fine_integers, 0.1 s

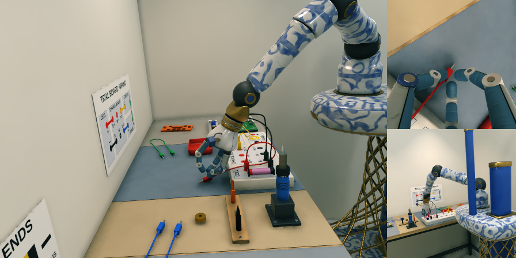R 622 276 839, 48 -2 -88, 44 -86 25, 13, tips 0 -15 144, 12 7 143, -12 7 144. Base. Camera 617 1077 1234, 4 -95 -31, -100 -2 -8
62151,27552,83930,28118,7585,7087,1271,0,-1534,14414,1174,710,14348,-1204,716,14358,0,0,0

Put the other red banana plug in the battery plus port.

62219,27481,83502,28074,7573,7084,2365,0,-1988,14632,1771,981,14645,-1717,1027,14652,-1,7,0
